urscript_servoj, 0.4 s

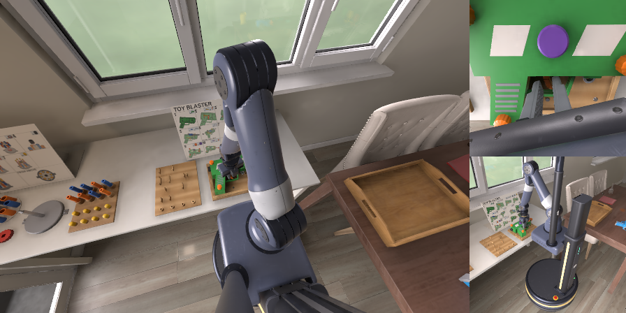R joints -15 42 121 1 17 -3, 341 79 801, 0 0 -100, 30 -95 0, 17. Torso joints 507. Base. Head -13 58. Camera 8 138 1519, 52 -12 -85, -23 -97 0
servoj([-0.2695, 0.7279, 2.1118, 0.0132, 0.3007, -0.0489])
rq_move(215)
set_torso([0.507])
set_base([0.000, 0.000, 0.0000])
set_head([-0.2284, 1.0115])

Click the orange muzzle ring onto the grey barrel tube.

servoj([-0.2688, 0.7637, 2.1067, 0.0101, 0.2692, -0.0452])
set_base([0.000, 0.000, 0.0004])
